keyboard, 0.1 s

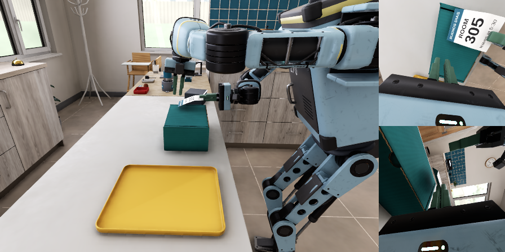R 59 281 904, -100 7 1, -7 -100 1, 0. L -42 233 827, -11 99 1, 99 11 -2, 12. Base. Camera 430, 1 42 91, 100 -1 0

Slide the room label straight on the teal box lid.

R> a2 f1 s19
